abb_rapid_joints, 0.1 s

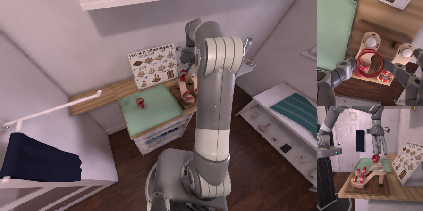R joints -14 35 -10 73 -18 83 20, 709 82 222, 5 0 -100, 76 -65 4, 51, tips 0 -39 175, 30 95 176, 0 36 178, -30 95 176. Torso joints 813. Camera 11 167 757, 56 9 -82, 15 -99 0
MoveAbsJ [-13.8,35.2,-10.2,72.7,-18.0,82.7,20.4], vmax, fine, tool0;
g_MoveTo 51.4;
Set_thumb [0.0,-38.8,175.5];
Set_index [30.3,94.7,175.7];
Set_middle [0.0,36.0,177.6];
Set_ring [-30.3,95.1,175.9];
Set_torso [813.3];

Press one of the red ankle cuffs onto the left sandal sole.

MoveAbsJ [-13.5,38.8,-15.6,66.7,-14.7,83.1,38.6], vmax, fine, tool0;
g_MoveTo 36.6;
Set_thumb [0.0,-20.4,171.5];
Set_index [30.3,94.4,175.8];
Set_middle [0.0,10.0,169.8];
Set_ring [-30.3,94.9,176.0];
